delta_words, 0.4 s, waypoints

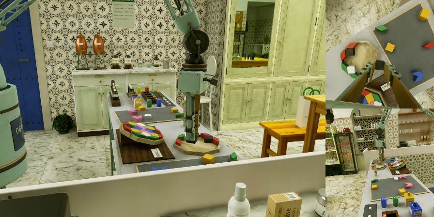R 116 359 936, 0 100 -1, -41 -1 -91, 34. Camera 1204, 0 27 96, 100 -1 0

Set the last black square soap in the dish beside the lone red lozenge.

R left 17 down 14 away 56 tipaway 1 ccw 10 close 33
